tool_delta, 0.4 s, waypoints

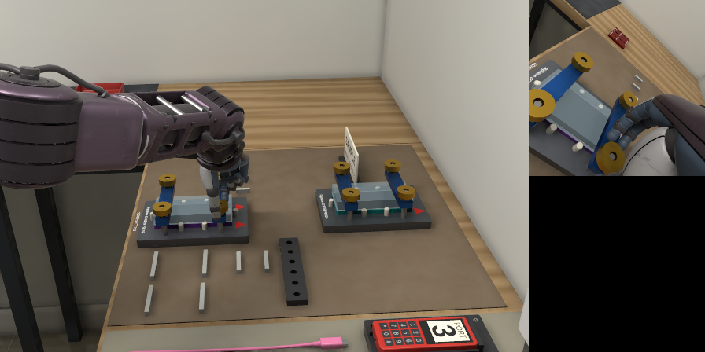R -78 472 784, 0 100 -1, 4 1 100, 34, tips 13 17 105, 20 63 105, 5 63 105, -9 34 55, -18 33 50. Base. Camera 537, -1 48 88, 100 2 0

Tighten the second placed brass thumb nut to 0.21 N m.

R501501499499500450501t500499500i500501500m500501500r501500500l500500500 B500500500
